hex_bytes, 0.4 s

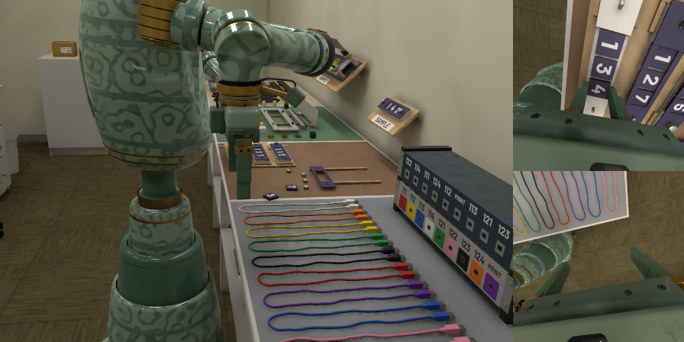R -21 268 702, 0 100 0, 15 0 -99, 110. L -48 527 1618, -3 100 3, 99 3 14, 35. Base. Camera 557, 1 34 94, 100 -3 0

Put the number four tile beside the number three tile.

8008008008008008000008057F680F7A97BF7FFC11800800800
